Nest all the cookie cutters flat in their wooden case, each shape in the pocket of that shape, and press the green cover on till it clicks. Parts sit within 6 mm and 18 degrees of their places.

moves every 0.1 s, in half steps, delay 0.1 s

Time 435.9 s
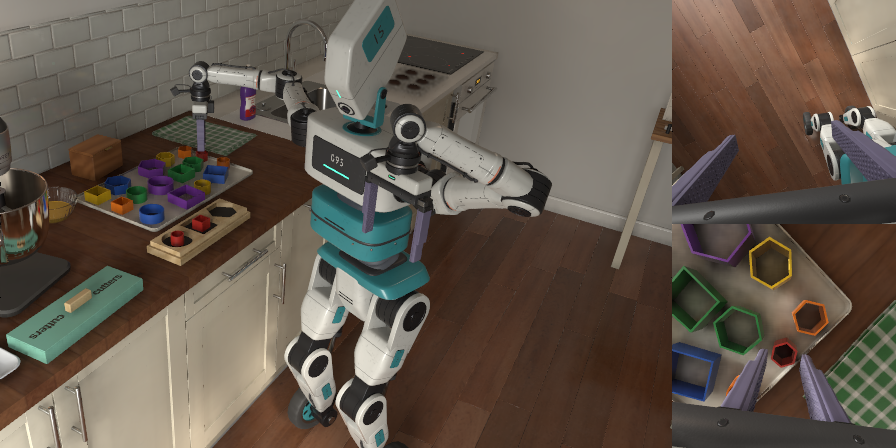C530 R399745785500600500488500599045e473679774 L542683542500600500433500574128e609650550

hold
hold
R504508500500506500500
R506516500500512500500
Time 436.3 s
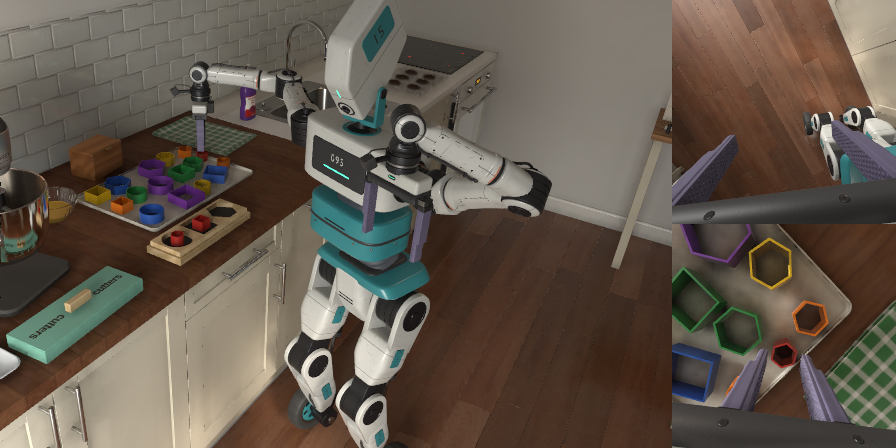C530 R399745785500600500488500599045e473679774 L542683542500600500433500574128e609650550

R504526500500510500500
R502532500500506500500
R500526500
R500516500
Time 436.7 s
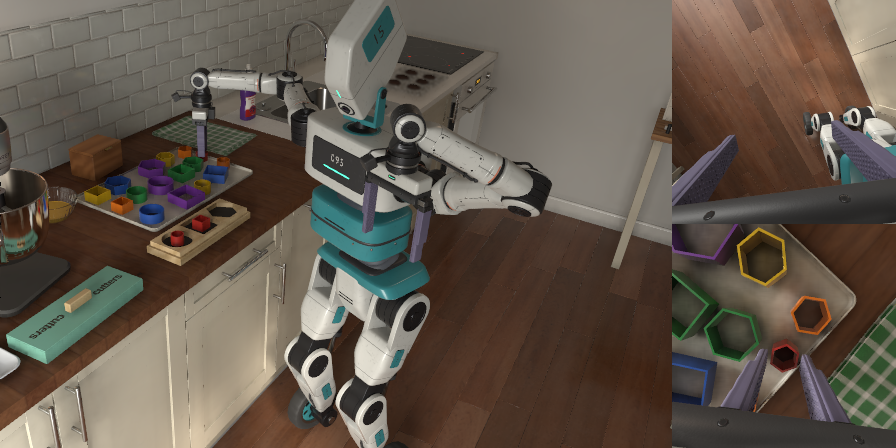C530 R400751785500600500495500600045e474680775 L542683542500600500433500574128e609650550

hold
hold
hold
R498500500500500500484
hold
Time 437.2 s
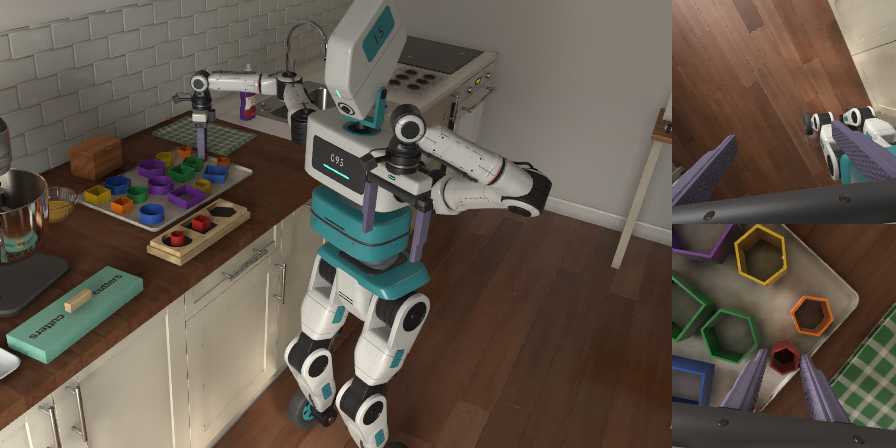C530 R400752785500600500495500600045e474680775 L542683542500600500433500574128e609650550

R500500500
hold
hold
hold
R500492500
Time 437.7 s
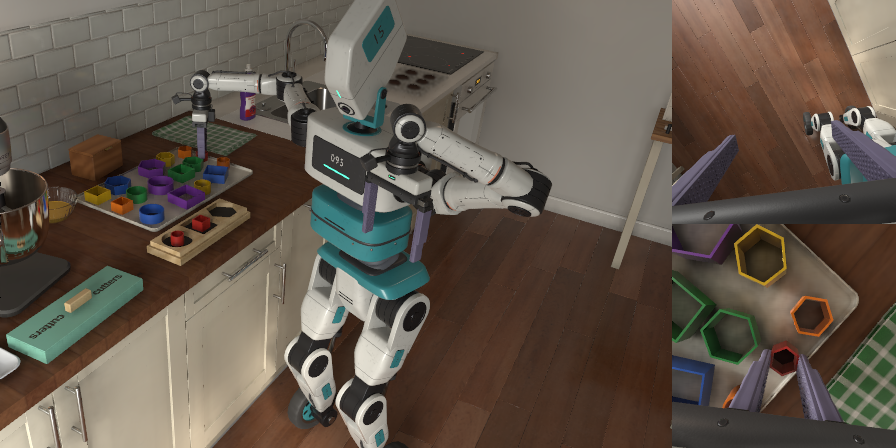C530 R400752785500600500495500600035e474680774 L542683542500600500433500574128e609650550

R500480500500500500490
R500462498
R502442496
R508432477
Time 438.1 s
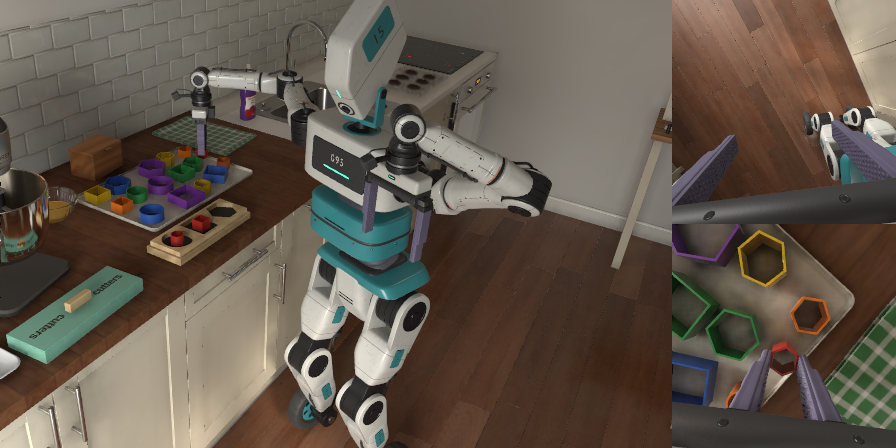C530 R399748785500600500495500600035e474679774 L542683542500600500433500574128e609650550

R518436448e516490503
R526452424e522496504
R529474407e522500504
R532490401e516498503
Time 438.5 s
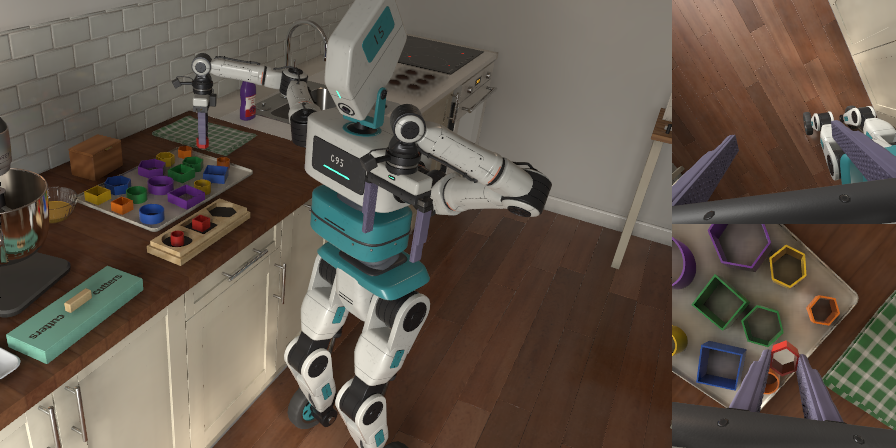C530 R403735775499600501495499600035e478677775 L542683542500600500433500574128e608651550

R532498399e514504503
R532500399
R532500399
R534502399
